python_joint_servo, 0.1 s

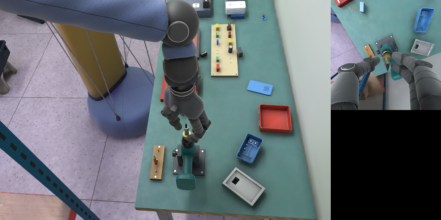R joints 111 45 -125 86 -72 16 127, 848 -437 995, -1 0 -100, 100 3 -1, 28, tips 0 -26 177, 15 24 178, -15 24 178. Torso joints 739. Base. Camera 1122 -799 1712, -41 43 -80, 81 57 -10
arm.servo_j([1.936, 0.784, -2.176, 1.500, -1.252, 0.280, 2.219])
arm.gripper.move(0.028)
arm.move_thumb(0.000, -0.026, 0.177)
arm.move_index(0.015, 0.024, 0.178)
arm.move_middle(-0.015, 0.024, 0.178)
torso.move(0.739)
base.move(0.000, 0.000, 0.000)

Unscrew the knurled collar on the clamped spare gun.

arm.servo_j([1.931, 0.785, -2.176, 1.499, -1.248, 0.277, 2.219])
arm.gripper.move(0.027)
arm.move_thumb(0.000, -0.025, 0.177)
arm.move_index(0.015, 0.023, 0.178)
arm.move_middle(-0.015, 0.023, 0.178)
